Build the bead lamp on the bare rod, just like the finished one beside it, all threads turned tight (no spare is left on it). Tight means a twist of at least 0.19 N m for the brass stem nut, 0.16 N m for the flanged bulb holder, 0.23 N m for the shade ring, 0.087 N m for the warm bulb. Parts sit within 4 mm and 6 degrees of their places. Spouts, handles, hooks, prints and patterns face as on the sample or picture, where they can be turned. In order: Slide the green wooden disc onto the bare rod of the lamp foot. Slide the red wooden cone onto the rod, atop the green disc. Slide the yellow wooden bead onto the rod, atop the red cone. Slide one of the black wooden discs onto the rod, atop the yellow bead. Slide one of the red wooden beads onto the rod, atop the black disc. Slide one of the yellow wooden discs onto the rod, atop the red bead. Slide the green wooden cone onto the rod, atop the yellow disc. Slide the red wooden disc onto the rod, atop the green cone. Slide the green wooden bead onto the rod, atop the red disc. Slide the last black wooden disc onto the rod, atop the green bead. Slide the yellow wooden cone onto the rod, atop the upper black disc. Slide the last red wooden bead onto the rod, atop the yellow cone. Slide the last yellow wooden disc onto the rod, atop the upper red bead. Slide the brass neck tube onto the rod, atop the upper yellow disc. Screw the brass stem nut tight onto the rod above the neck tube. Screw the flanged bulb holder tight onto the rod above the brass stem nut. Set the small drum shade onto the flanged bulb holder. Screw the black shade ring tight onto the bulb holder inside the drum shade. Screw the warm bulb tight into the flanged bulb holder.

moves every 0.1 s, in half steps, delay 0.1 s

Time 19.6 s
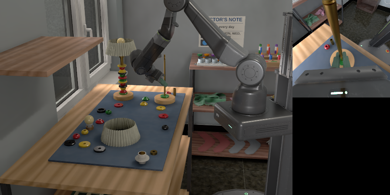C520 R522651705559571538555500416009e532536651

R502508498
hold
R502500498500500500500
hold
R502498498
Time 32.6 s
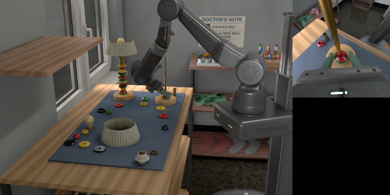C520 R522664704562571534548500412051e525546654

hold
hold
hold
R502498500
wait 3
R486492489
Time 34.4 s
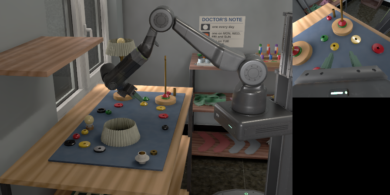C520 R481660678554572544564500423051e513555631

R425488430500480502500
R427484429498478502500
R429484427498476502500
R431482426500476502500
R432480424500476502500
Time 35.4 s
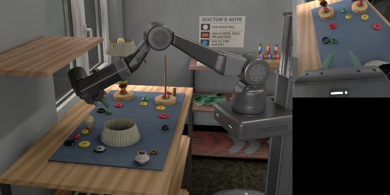C520 R440651633526575561592500461051e509569602

R441494415498474502500
R447510418498476502500
R454528423498480502500
R469548444498488502500
R485558467
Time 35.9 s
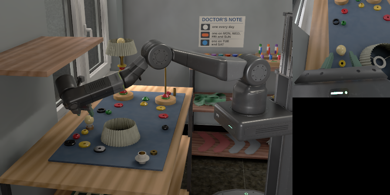C520 R428656615515576563597500477051e506586590

R496548485498500502500
R501530494498502502500
R502512500
R502504500
hold
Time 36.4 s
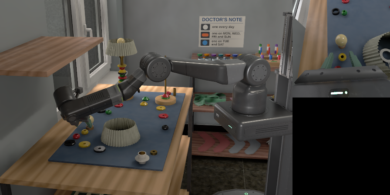C520 R427664612515577562597500477051e505593589

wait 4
R504498503
hold
hold
hold
R504518503
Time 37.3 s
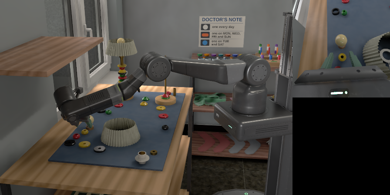C520 R427664613515577562597500477051e505593589

R507534505
R505536505
R502524500500500500500
R504514501
hold
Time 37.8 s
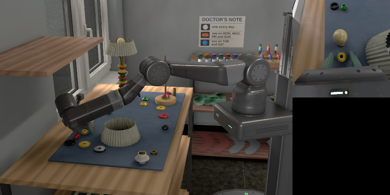C520 R428672613515577563597500477051e505598589

R502498500
R502498500500500500474
hold
hold
hold
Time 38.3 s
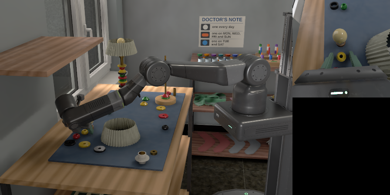C520 R428672613515577563597500477030e505598589

hold
hold
R502498500500500500494
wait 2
R507478497500494500500
R513456494500488500500
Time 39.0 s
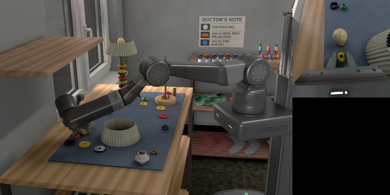C520 R428671613514576563598500478030e505595589

R534434492500484502500
R556422495500482500500
R571418510498486500500
R577428527498492500500
R578438544
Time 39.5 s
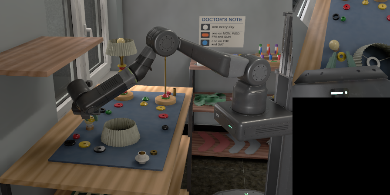C520 R441653614505577564600501491030e517558590

R578444554500502498500
R577448562500504498500
R574450567502506498500
R571454573502506500500
R569456574500506500500
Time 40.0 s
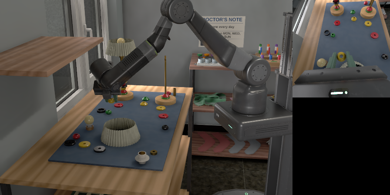C520 R461638630507577564599500489030e530535600

R568458576500508500500
R568460578500508500500
R568460578500506498500
R566462578500506498500
R566462580500506500500
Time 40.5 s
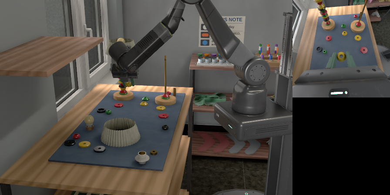C520 R480627651511577563599500483030e543521613

R565464582502506500500
R566464580
R564464580500504500500
R566462580
R566464578
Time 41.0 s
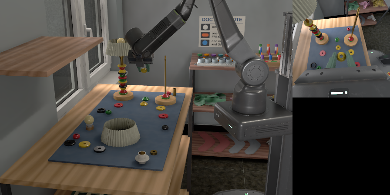C520 R497618674513577562598500479030e558511624

R568462576502498500500
R569462574
R564464568500496500500
R555470556500494498500
R540476537
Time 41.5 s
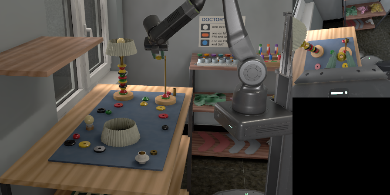C520 R515608694512577562598500481030e574505630

R525486520502498500500
R513492508
hold
hold
hold
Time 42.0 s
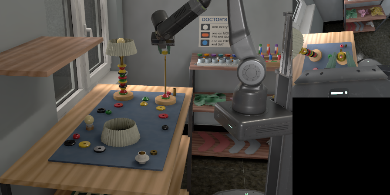C520 R520605699511577563599500483030e577504631

R500500500
hold
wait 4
R501500496
hold
hold
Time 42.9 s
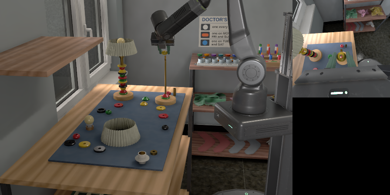C520 R520606699511577563599500483030e577504631

hold
R506500515
R509500532
R508504534
R506506525
